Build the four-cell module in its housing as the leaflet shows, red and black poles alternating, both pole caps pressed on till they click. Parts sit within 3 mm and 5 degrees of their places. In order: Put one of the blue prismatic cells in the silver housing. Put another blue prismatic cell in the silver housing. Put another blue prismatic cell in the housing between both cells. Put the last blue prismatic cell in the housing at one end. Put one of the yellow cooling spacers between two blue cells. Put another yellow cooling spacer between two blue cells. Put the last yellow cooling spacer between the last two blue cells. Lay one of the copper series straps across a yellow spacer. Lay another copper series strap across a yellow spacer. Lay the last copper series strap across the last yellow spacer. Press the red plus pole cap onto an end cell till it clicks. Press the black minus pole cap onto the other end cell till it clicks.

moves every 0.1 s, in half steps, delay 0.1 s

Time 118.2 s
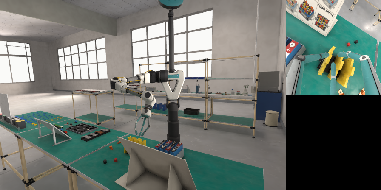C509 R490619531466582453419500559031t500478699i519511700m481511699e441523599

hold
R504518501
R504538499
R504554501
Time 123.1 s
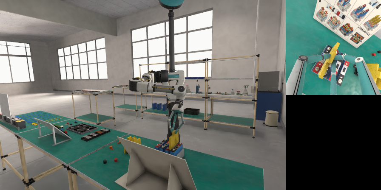C509 R550608508471584455418501557006t500485699i505504697m494504697e486526557

R504534503t499524491i494482494
R504536503
R504534503
R502530502
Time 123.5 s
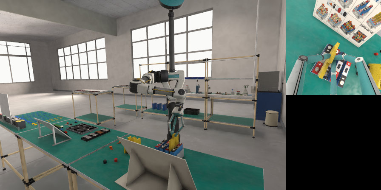C509 R550614508471584455418501557006t500485699i505504698m494504697e487529557

R502524500
R500516498
R500512498
R498512498
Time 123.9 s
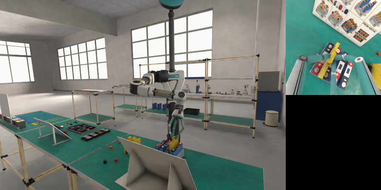C509 R550618507471584455418501557006t500485699i505504698m494504697e487531557

R502514502498500502500
R507516507493500503500
R510514512493500505500
R509510510t499525490
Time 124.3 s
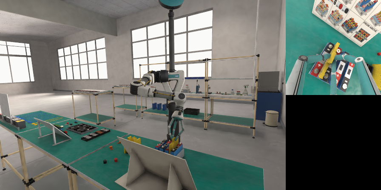C509 R550621507470583453418502557006t500485699i505504698m494504697e489533557

hold
hold
hold
hold
R502518502
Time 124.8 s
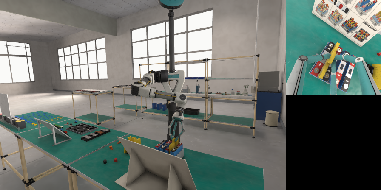C509 R550622508469582453418501557006t500485699i505504698m494504697e490534557

R502538502
R502556502
R504556503t499519493i495487496m507490496
R504540501t500506498i499495499m502496499
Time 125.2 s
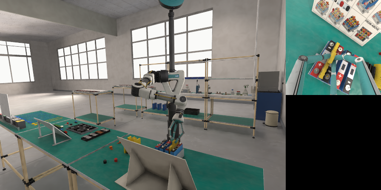C509 R550628508469582453418501557006t500485699i505504698m494504697e491538557

Rt500499500i501500500m499500500
Rt500499500i501500500m499500500
Rt500499500i502501500m498501500
Rt500498500m497501500
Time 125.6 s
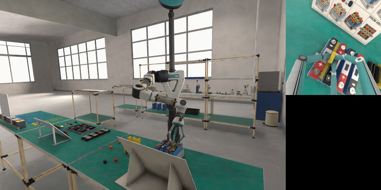C509 R550631508469582453418501557011t500483700i506506698m493506698e491539558

Rt500496500i504501500m495501500
Ri504501500m495501500
R502498502t500499500i504501500m494501501
Rt500502500i501500500
Rm494501502
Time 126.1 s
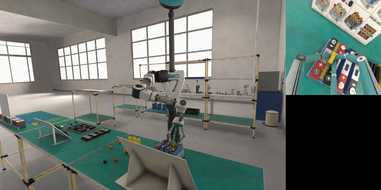C509 R550631508469582453418501557017t500479700i511508698m492507697e491539558

hold
hold
R502474502m494502502
R497448504498500500500t500499500i502501500m491503502
R475420514494500501500t500497500i507503501m488505502e461448504
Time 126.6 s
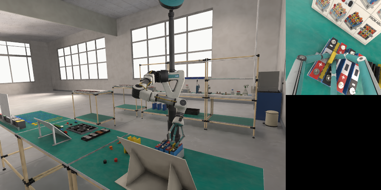C509 R550629508469582452418501557019t500481700i510507698m486508699e490538557

R447412530489500502500i508503501m495503501
R407422546483498503500t500498500i506503501
R377442559479498505500t500499500i503501501
R357462568477498504500
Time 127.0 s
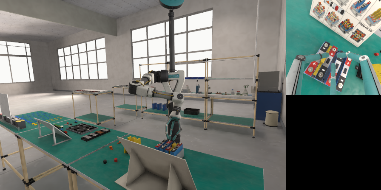C509 R541617512468579447417504556031t500478700i518511699m480511699e477529562

R351474571481500503500i501500500
R349482571491502503500
R347488568502504502500e368462626
R347494566512504502500e379454636
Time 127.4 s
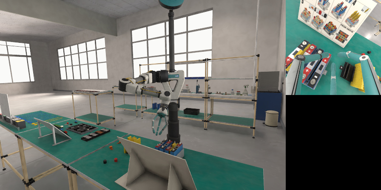C509 R516613522468573440417508555031t500478700i519511699m480511699e455524579

R350500565520506499500
R358510562523506498500
R369518558523506498500
R397528546
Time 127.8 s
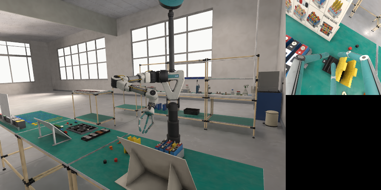C509 R491614533467579448418503558032t500478700i519511699m480511699e439518602

R430534533
R463528518504500501500
hold
hold
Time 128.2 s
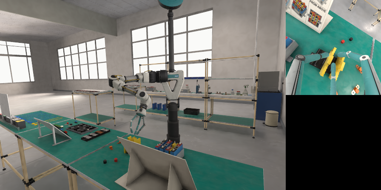C509 R479619538467582453419500558032t500478700i519511699m480511699e435519611

hold
hold
R503516505500502500500
R503536505
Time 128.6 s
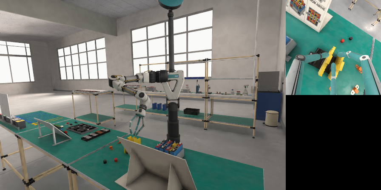C509 R479620538466582453419500559032t500478700i519511699m480511699e435519611

R503550505e509516483
R504552503t500503500i498499500m502499500
R504544501t500505500i496498500m504497500
R504536503t500505500
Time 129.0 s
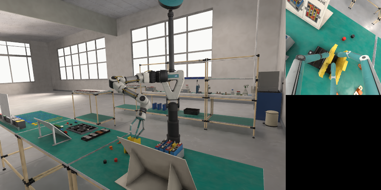C509 R479628539466582454419500559027t500481700i517510699m482510699e437522608

R504522503t500505500i496498500m504498500
Rt500505500i496498500m504498500
Rt500505500m504498500
Rt500500499i496497500m504497500
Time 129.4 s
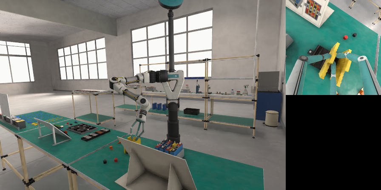C509 R480631539466582453419500559018t500486700i513508699m487508700e438523607

Rt500499500i496497500m499500500
Ri496497500m499500500
R502498502t500504499i497498499m505497498
Rt500513496i489493495m515491495
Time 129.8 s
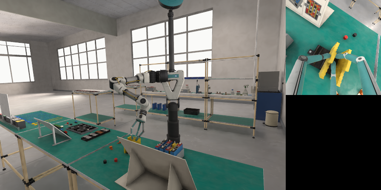C509 R479631539466582454419500559016t500484700i510507700m487508700e438523607

R502498502t500519492i481488490m523487490
Rt500520492i480486490m520486491
R502498502t500521492i484485491m515485492
Rt500519493i485484492m514484492
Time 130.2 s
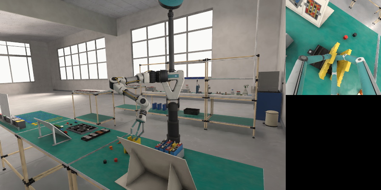C509 R479631539466582454419500559006t500487698i505506697m496506698e438523607

R502498502m513484492
Ri486483492
hold
R502496502i487483492m513483492
R502494502
R502482502i488483493m512483493
R504464503
